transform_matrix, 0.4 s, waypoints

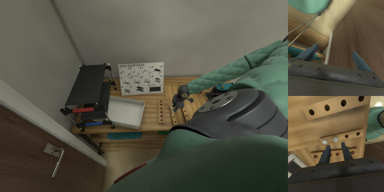R 360 -563 890, 7 10 -99, -81 58 0, 34. L 155 298 697, 49 -6 -87, 21 98 5, 110. Base. Head -38 50. Camera 111 -51 1655, 51 -40 -77, -62 -79 0
right matrix: -0.579 -0.813 0.070 0.360 -0.806 0.583 0.100 -0.563 -0.122 0.001 -0.993 0.890; gripper: 0.034
left matrix: -0.847 0.209 0.489 0.155 0.206 0.977 -0.060 0.298 -0.490 0.050 -0.870 0.697; gripper: 0.110
base: 0.000 0.000 0.000
head: -0.667 0.870

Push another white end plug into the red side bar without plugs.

right matrix: -0.579 -0.813 0.070 0.360 -0.806 0.583 0.100 -0.563 -0.122 0.001 -0.993 0.841
left matrix: -0.847 0.209 0.488 0.155 0.206 0.977 -0.060 0.298 -0.489 0.050 -0.871 0.697
head: -0.664 0.869
